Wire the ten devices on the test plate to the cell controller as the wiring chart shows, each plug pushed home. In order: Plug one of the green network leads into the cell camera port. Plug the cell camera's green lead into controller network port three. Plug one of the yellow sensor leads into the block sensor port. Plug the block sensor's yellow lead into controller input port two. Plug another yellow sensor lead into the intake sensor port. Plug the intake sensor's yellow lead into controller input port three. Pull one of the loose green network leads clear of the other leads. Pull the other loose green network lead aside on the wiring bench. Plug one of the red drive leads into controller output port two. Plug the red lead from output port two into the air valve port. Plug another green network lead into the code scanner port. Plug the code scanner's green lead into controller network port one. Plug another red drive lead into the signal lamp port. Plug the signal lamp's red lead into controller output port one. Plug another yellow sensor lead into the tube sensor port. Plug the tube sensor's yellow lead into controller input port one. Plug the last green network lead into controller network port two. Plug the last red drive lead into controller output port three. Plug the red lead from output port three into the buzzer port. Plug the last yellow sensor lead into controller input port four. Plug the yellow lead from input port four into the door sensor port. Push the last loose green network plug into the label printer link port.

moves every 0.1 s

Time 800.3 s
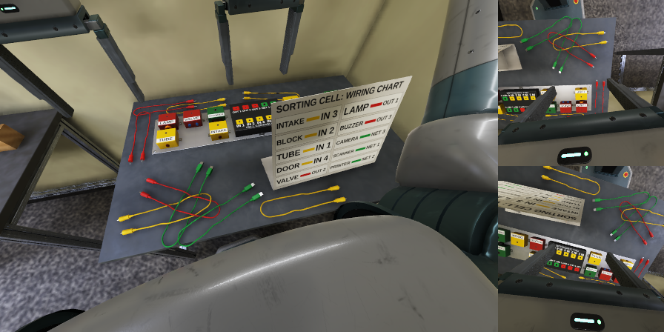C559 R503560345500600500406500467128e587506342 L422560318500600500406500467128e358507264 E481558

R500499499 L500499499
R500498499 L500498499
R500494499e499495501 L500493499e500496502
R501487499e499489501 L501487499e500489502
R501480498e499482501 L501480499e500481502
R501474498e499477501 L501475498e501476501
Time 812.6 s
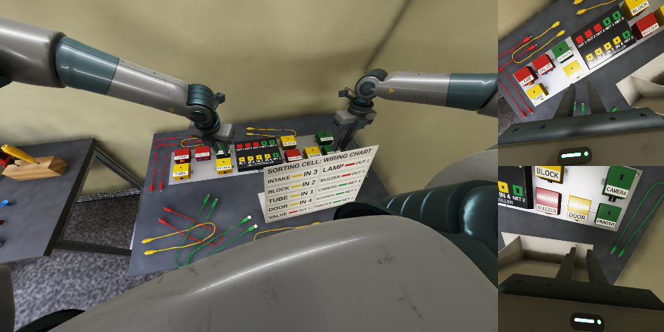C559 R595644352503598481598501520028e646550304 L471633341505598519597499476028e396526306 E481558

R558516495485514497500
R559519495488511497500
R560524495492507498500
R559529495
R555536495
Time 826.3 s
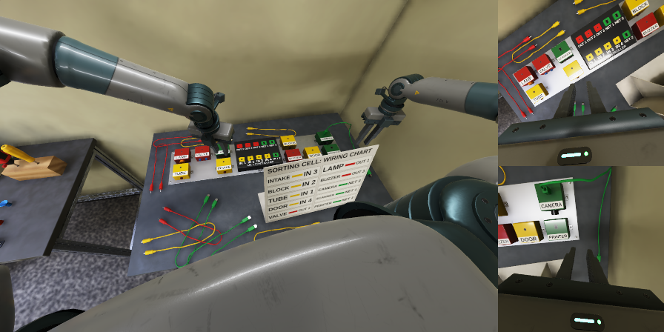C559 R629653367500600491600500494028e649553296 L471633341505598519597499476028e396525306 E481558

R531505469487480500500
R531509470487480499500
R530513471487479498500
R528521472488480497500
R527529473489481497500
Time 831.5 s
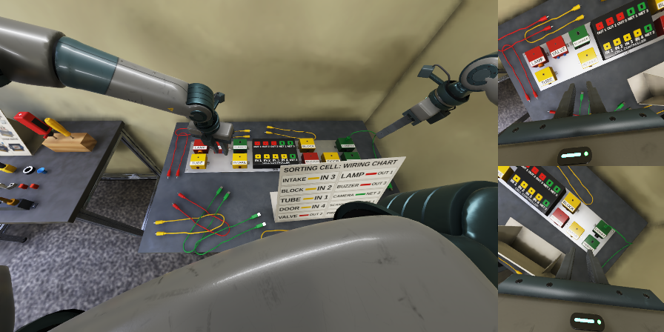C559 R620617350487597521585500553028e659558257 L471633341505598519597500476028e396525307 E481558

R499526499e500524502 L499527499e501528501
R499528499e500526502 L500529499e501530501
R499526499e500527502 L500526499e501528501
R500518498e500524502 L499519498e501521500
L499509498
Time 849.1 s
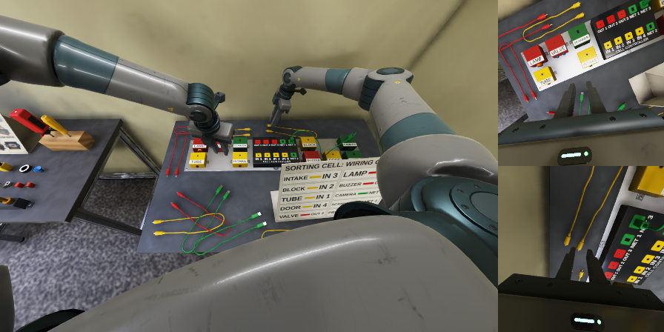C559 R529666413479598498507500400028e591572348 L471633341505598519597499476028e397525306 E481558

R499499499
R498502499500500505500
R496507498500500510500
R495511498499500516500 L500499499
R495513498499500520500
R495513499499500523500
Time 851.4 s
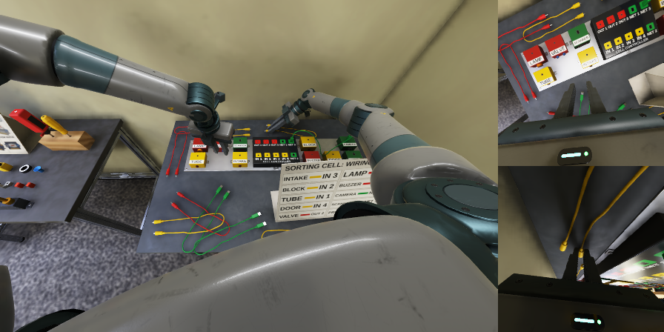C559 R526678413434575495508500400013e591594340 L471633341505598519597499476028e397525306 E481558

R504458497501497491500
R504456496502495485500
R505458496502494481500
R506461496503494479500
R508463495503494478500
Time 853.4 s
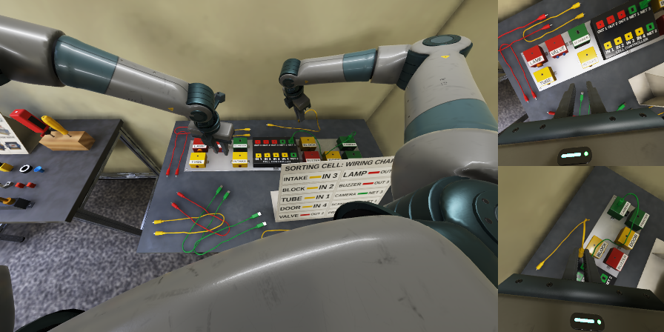C559 R561642396542589520542500409013e604553345 L471633341505598519597499476028e397525306 E481558

R531508484509494480500
R529512485510494480500
R527519485510494481500
R523526487510494482500
R517532490507496487500
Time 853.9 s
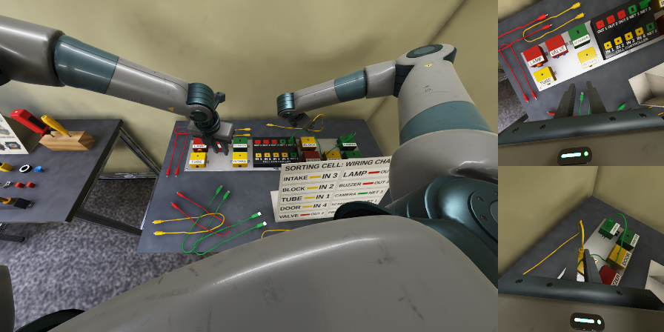C559 R573650391562570536550500414013e602558345 L471633341505598519597500476028e397525306 E481558

R511532493
R505523496502499497500
hold
hold
hold
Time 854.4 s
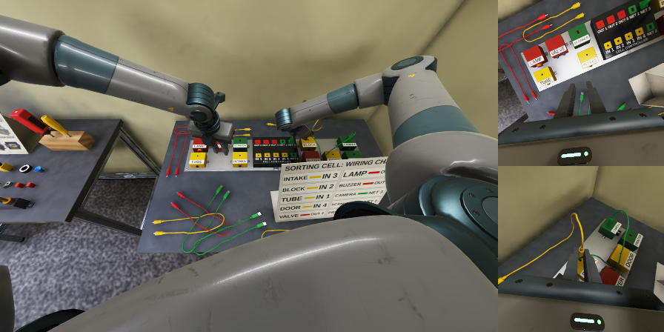C559 R575658390564566538551500414013e600565346 L471633341505598519597499476028e397525306 E481558

hold
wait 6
R495499491501500498500e491502504
R492501484502500496500e486505506
R491507483
R494513488
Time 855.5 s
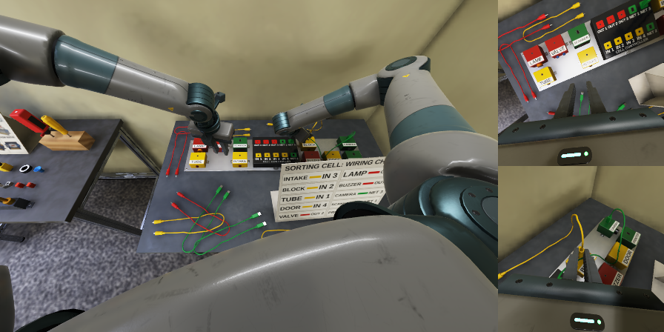C559 R573658386566564540552500414013e597566347 L471633341505598519597500476028e397525306 E481558

R496516494
R498516497
R499511498
R500507499
R504503504
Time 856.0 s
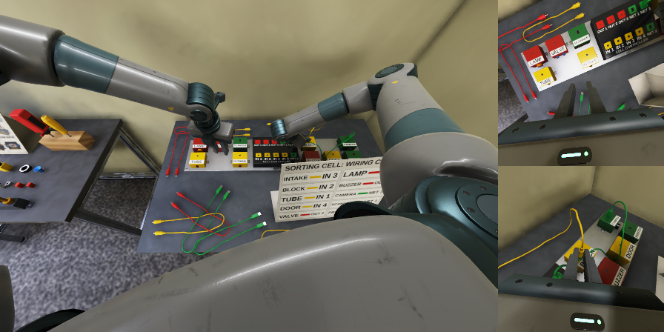C559 R573664385566564539551500414013e595570347 L471633341505598519597500476028e397525306 E481558

R508500509
R512500513
R513500514
R508500508
R502499501
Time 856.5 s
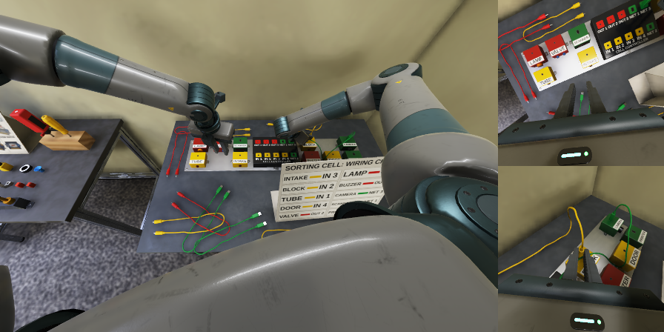C559 R576665389566564539551499414013e597569347 L472633341505598519597499476028e397525306 E481558

R499499498
hold
hold
hold
hold
R500502498
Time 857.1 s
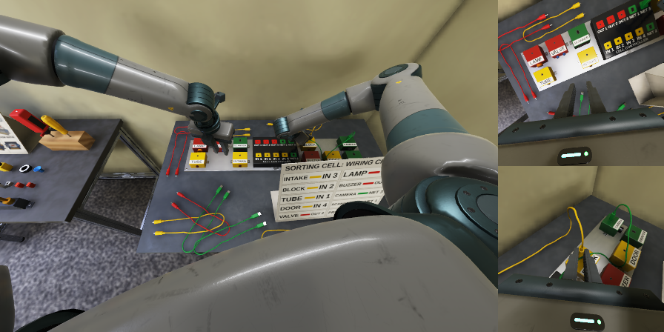C559 R576665389566564540551500414013e597569346 L472633341505598519597499476028e397525306 E481558

R500505498
R500508499
R500508499
R500507499
R500507499
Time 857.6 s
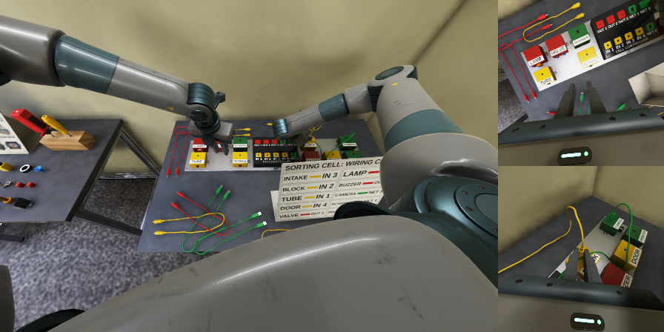C559 R576666390567562540551500414013e596571347 L472633341505598519597499476028e397525307 E481558

R500507499
R500508499
hold
R500505499
R500506499
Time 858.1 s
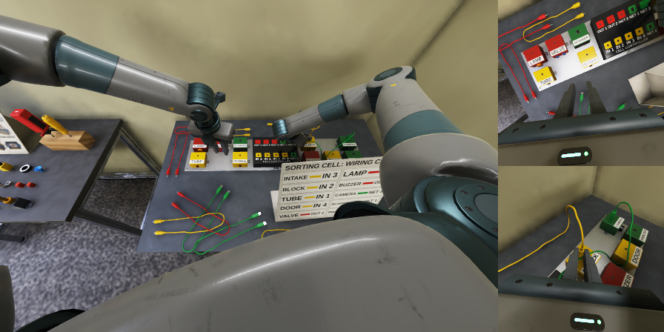C559 R576667390567562540551500414013e595572347 L472633341505598519597499476028e397525307 E481558

hold
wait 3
R500507499
R500508499
hold
R500509499
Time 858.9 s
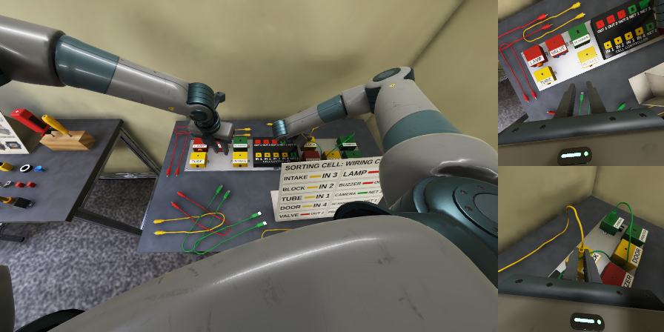C559 R576667390568562540551500414013e595572348 L472633341505598519597499476028e397525307 E481558

hold
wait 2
R501503499
R501497499498499502515
R500496499
hold
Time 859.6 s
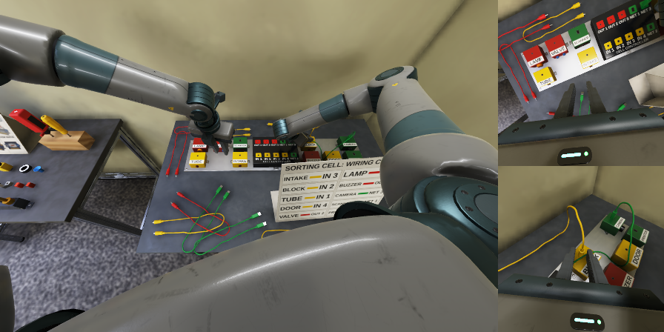C559 R576667389567563540552499414028e595571346 L471633341505598519597499476028e397525306 E481558

hold
R498494497 L497497497
R494485495 L487493495501501500500
R487473492500501501500 L475486493501502500500
R479460491499502503500 L461480489502504500500
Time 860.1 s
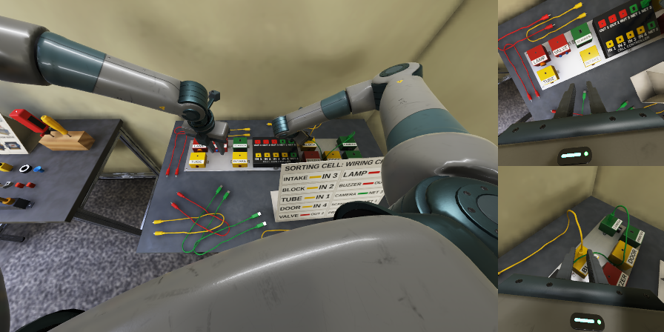C559 R573661387566564539551500414028e596569346 L466630339505598520597500475028e393523304 E481558

R473453491497505506500e498475505 L453475487502505500500e455484469
R471457496495507510500 L448473486502506500500e452482463
R472464502493510513500 L448472486502506499500e452482458
R473474510492511515500 L448472486502507499500
R473480516492512517500 L450473486501506499500
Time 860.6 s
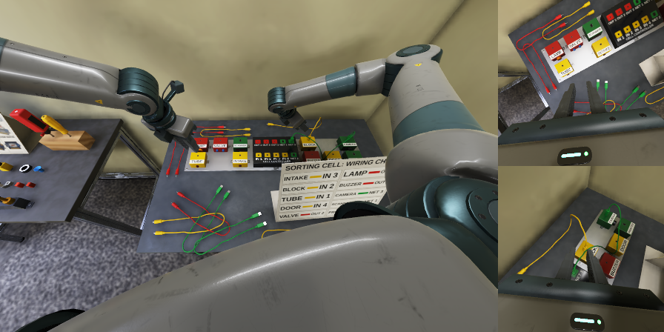C559 R562646389558577526541500409028e597559348 L445618334508597523594500466028e373516288 E481558

R472486521493512518500 L454475487501505500500
R472490525494512518500 L461479489501503500500
R473495528495512518500 L475487492
R475499529495512518500 L488493496
R476503530496511518500 Le500497499
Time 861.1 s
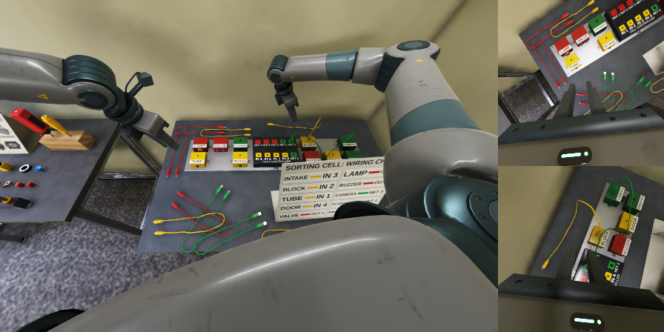C559 R551643400539592508523499403028e594558350 L433612331510597524593500463028e361514273 E481558

R478505531497511519500
R478507531498511519500
R478509529499512519500
R478511528499512519500
R479514528500511519500
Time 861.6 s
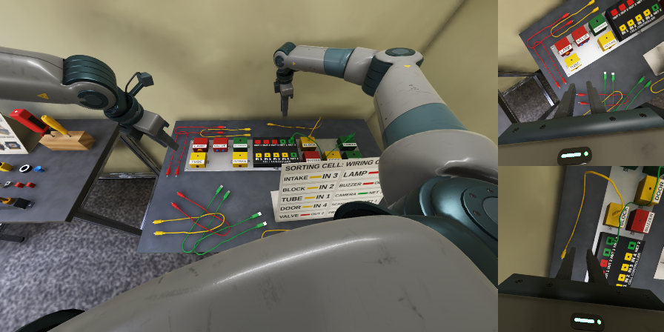C559 R541647413513599500506499400028e589562351 L433612331509597523593500463028e361513273 E481558

R480518527501511519500
R482521525501512519500
R484526522502512519500
R486530518502511518500
R488534514503509514500
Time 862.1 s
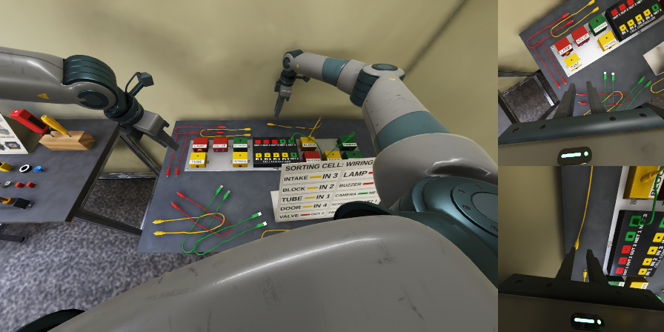C559 R534658423486599501489499401028e586571350 L433612331509597523593500463028e361513273 E481558

R491534511502506509500
R494525506502503505500
hold
hold
R501500499
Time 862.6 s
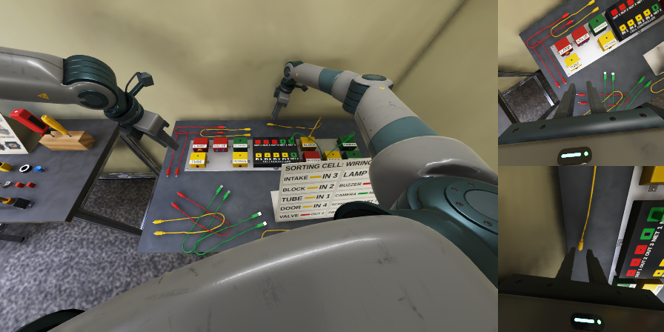C559 R532666426479598503485500401028e583577350 L433612331509597523593500463028e361513273 E481558

R501499499
hold
hold
R498503499500500504500
R496508499501500508500
R496513499501500513500
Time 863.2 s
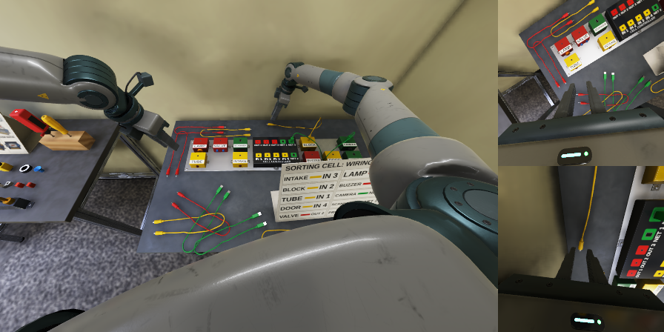C559 R532667426476597503486500401028e584579349 L433612331509597523593500463028e361513273 E481558

R495514500502500517500
R496515500503500519500
R496516499503501519500
R497516499503501518500
R498515499503501516500
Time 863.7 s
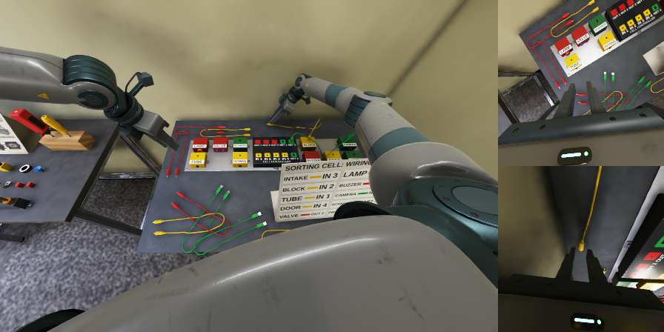C559 R530674427452588506485499401028e587588345 L433612331509597523593500463028e361513273 E481558

R499516499503500512500
R499516499
R499511498
R499505498
hold
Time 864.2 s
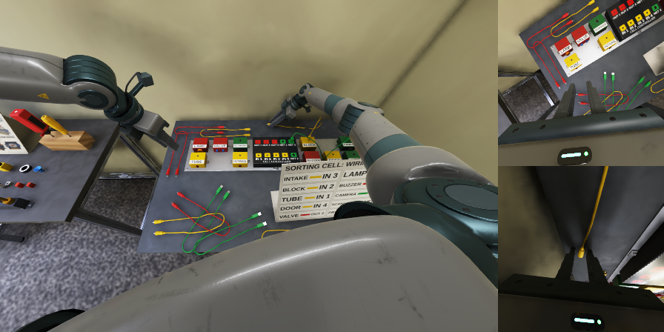C559 R530680427443582508485500401028e585594342 L433612331509597523593500463028e361513273 E481558

hold
R500498498500501500472
hold
hold
hold
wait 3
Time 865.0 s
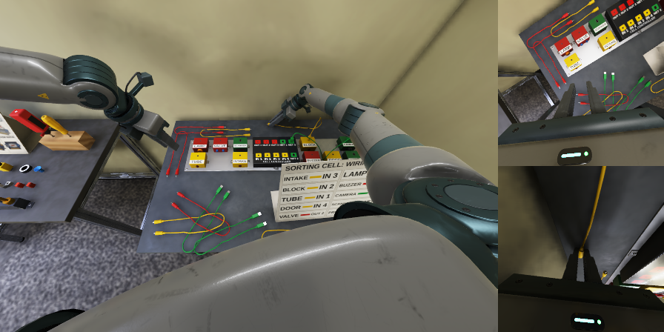C559 R530680427443582509485500401013e586594342 L433612331509597523593500463028e361513273 E481558

R499483497
R500466495500499499500
R500448494499499496500
R500439491499498492500
R499440490498495487500 L499499498
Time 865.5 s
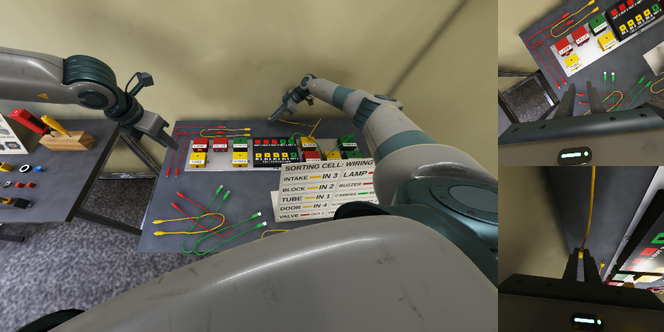C559 R529666425446584508485500401013e595586342 L433612331509597523593500463028e361513273 E481558

R500447489498492483500
R500453489498489481500
R500457488498487480500
R500459486499486480500
R500460484500486480500e482465514
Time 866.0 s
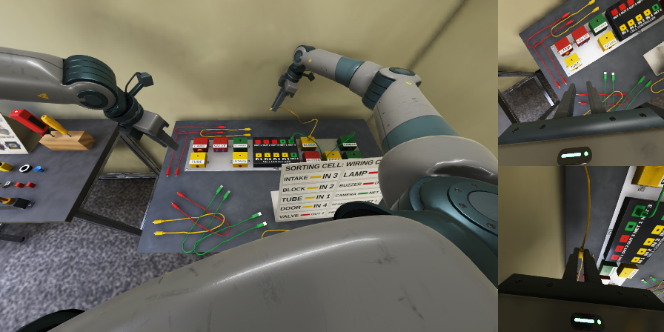C559 R530646421469595500501500400013e594570347 L433612331509597523593500463028e361513273 E481558

R501461480501486480500
R500463477502486480500
R501467472502485480500
R501472469503485481500
R504481466504486481500
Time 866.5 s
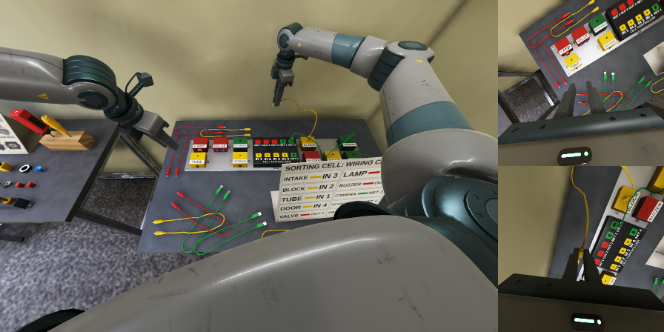C559 R530632411498600500522501402013e592557350 L433612331509597523593500463028e361513273 E481558

R507492465504486481500
R511508469505486481500
R513521475506486482500
R512529479507486482500
R508531479508486483500
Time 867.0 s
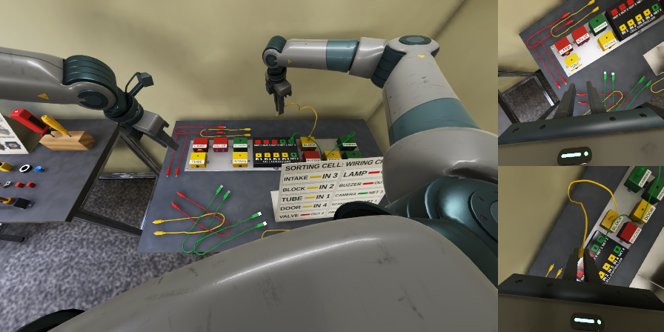C559 R534636400524596511542500409013e592556350 L433612331509597523593500463028e361513273 E481558

R501527474509486483500
R495519468510486484500
R488510464510486484500
R484503462511486484500e469506509
R482499462511486484500e463506510
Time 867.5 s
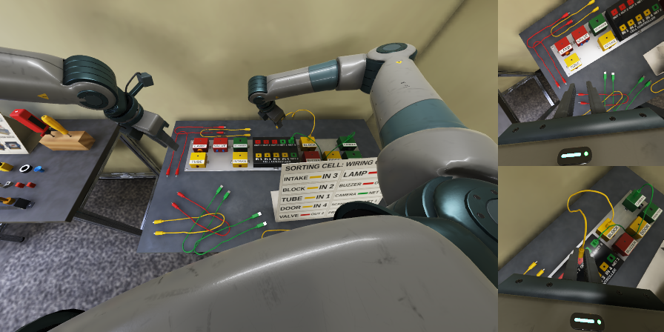C559 R532644387542585532560501420013e584560353 L433612331509597523593500463028e361513273 E481558

R480497463512486485500e458506510
R480499463513486486500
R480503464513487486500
R481515464514490486500e437517506
R481526467513493487500e431524502
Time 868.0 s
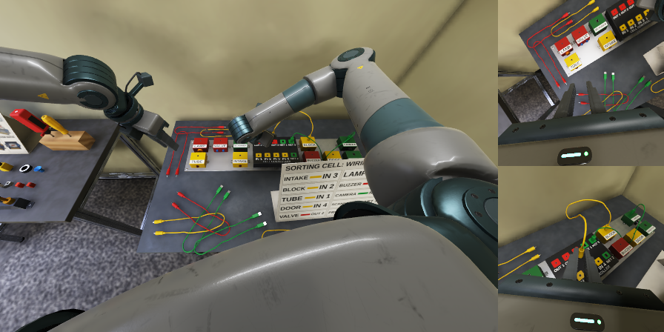C559 R524645372549567556575500434013e565565356 L433612331509597523593500463028e361513273 E481558

R486534475510496491500e444527498
R492534484
R497524492502499499500
hold
R501504498
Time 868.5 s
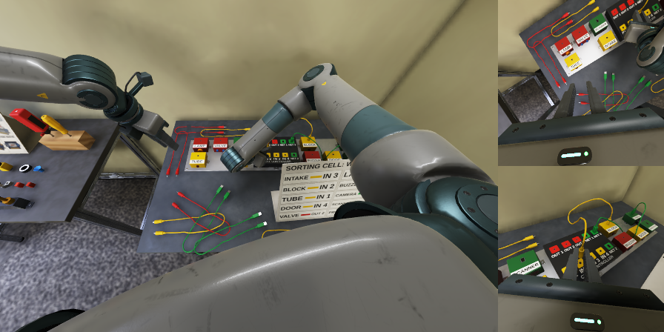C559 R520657365552557564577500437013e550574355 L433612331510597523593500463028e361513273 E481558

hold
hold
hold
hold
hold
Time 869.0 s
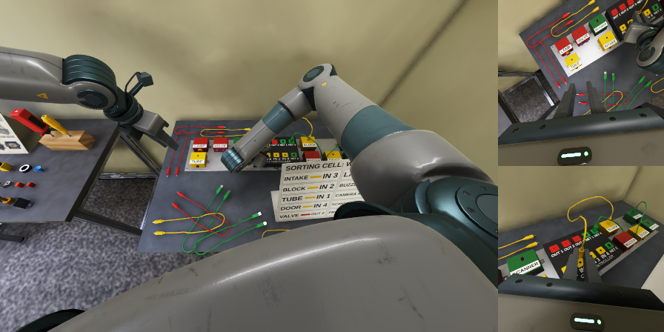C559 R520657365552557564578500437013e550575355 L433612331510597523593500463028e361513273 E481558

R502499500
hold
hold
hold
hold
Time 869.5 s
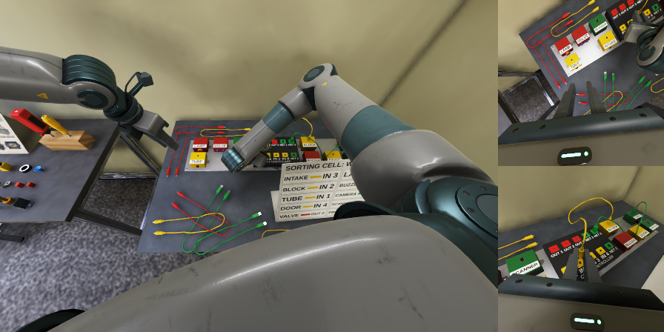C559 R520657365552557564578500437013e550574355 L433612331510597523593500463028e361513273 E481558

hold
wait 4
R501503499501500499500
R502510498
R503516497502500499500
R502519497
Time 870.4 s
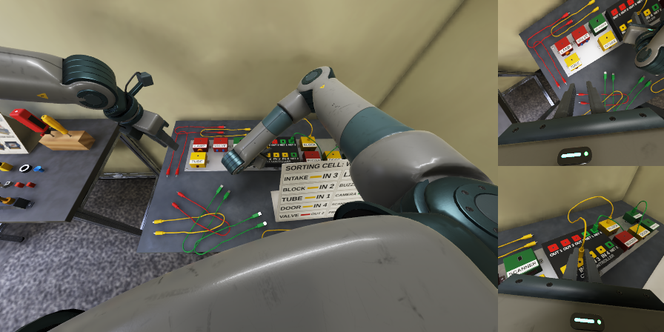C559 R521660365552556564577500437013e549577354 L433612331510597523593500463028e361513273 E481558

R501519498
R500517499500500500500
R501516499
R501515499
R501513500
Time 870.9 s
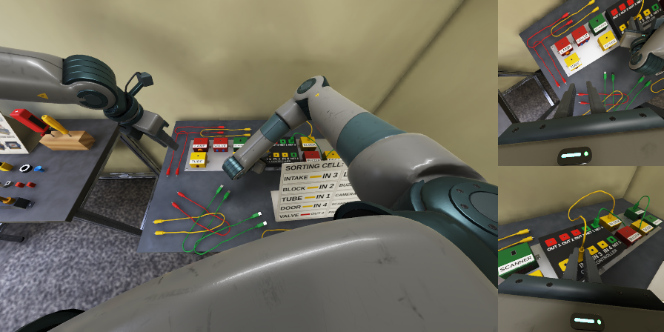C559 R521667365553554565577500436013e548582353 L433612332510597523593500463028e361513274 E481558

R501511500
hold
R501509500
hold
hold
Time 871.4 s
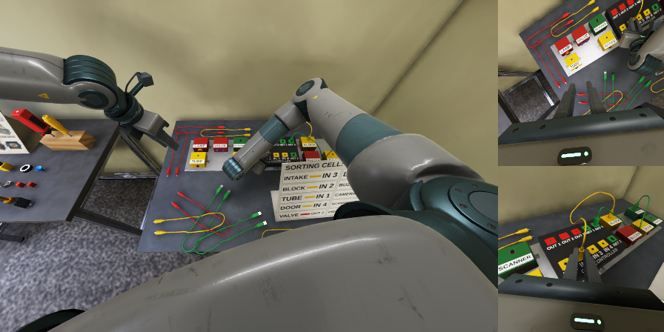C559 R521668365554554565577500436013e547583353 L433612332510597523593500463028e361513274 E481558

hold
hold
R501502500
R501497500498499502515
R501495500
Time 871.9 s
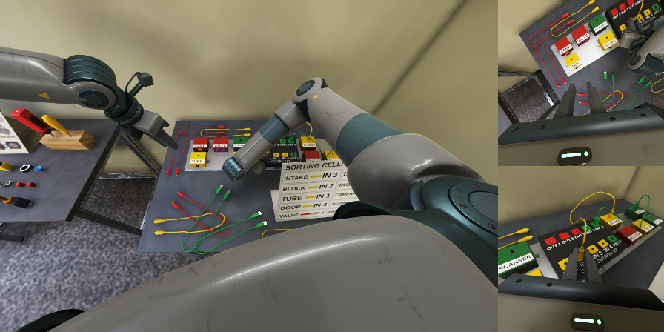C559 R521668365553555565577500437027e547583353 L433612332510597523593500463028e361513274 E481558

hold
hold
R500495496 L500500496500501500500
R495486492 L495508489498504501500
R490474487499500501500e488482504 L489517480496507502500
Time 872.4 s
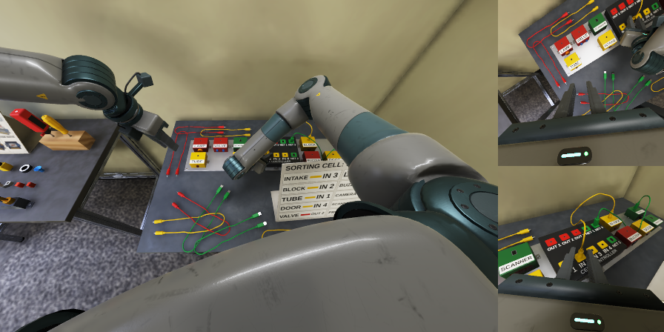C559 R521665364552556565578500437028e548581353 L432612331510597523592500461028e360513273 E481558

R487460482496499503500e492468508 L484523472494512503500
R489452480493498506500e503458510 L481526469492516504500
R500453484489494508500 L481527467491518505500
R512460491486490509500 L482526467491519506500
R525472500485487509500 L483526468491520507500e493522500
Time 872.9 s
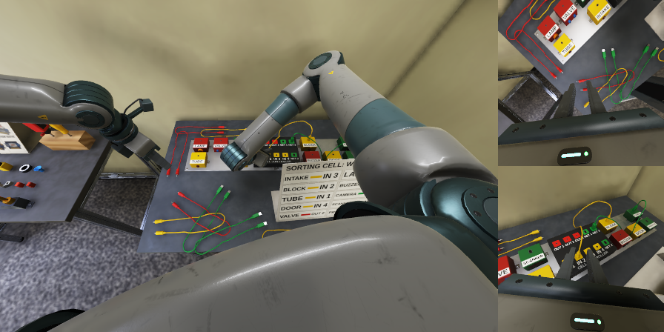C559 R519648358543567561582500442028e554565357 L425624318507599510581500442028e357519270 E481558

R532482506485485509500 L484527468491520508500e493525502
R535491510485484508500 L483527469491520509500
R535496512485484508500 L482528469492520509500e496524505
R534499513484483507500 L482528469493519509500e497528505
R534501514484483507500 L482529469493519509500e498529506
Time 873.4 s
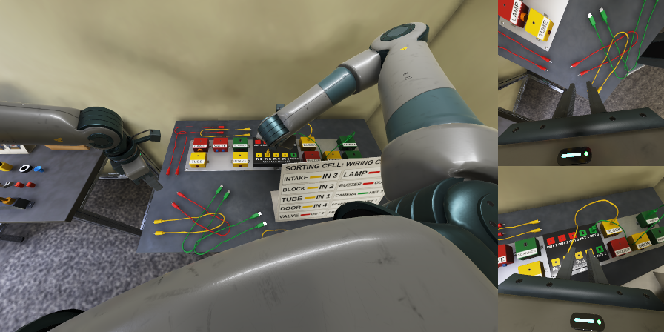C559 R532643362521584551593499463028e590550351 L417636305496600497561500421028e353529271 E481558

R534502514484483506500e581489460 L483530470494519510500e497532506
R535503513484484505500e572495458 L483531471494520510500e500533508
R536504512483483504500 L484533473495520510500e502535509
R536503512484483503500 L485534474496520510500e502537508
R540502510488481502500e547503461 L486536476497519511500e504544508
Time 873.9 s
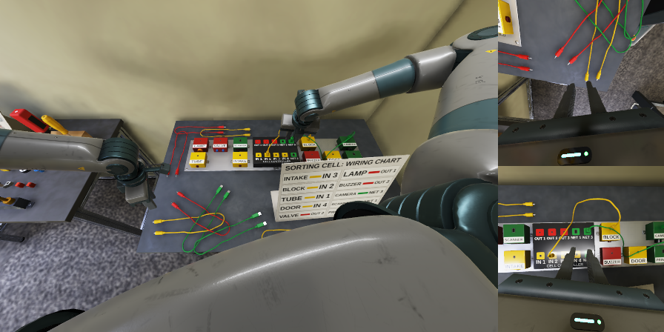C559 R547645368505595531599499487028e620546334 L409649293480598492535500406028e353542273 E481558

R545502509492479501500e546509458 L487538478497518511500e504550507
R550502506496477500500e545510454 L489539481498515509500e503551502
R553501504499476500500e541507453 L492538484499510506500e500549495
R553500501500476500500 L495527490e498536492
R553500497500476500500 L497514495500502501500
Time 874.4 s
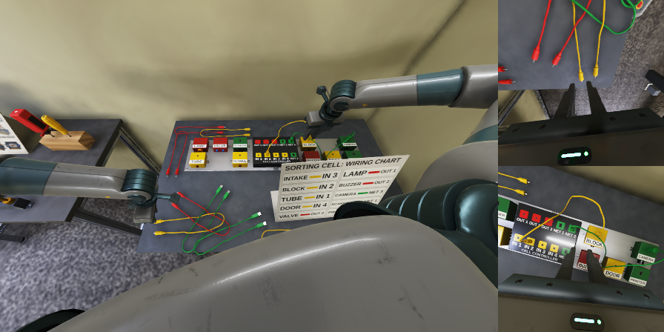C559 R568646371495597524598500520028e639549314 L405665286468595494516499401028e353563273 E481558

R552499494500476500500
R552498491500476500500
R552495487501476499500
R550492483501476499500
R546487478500476500500
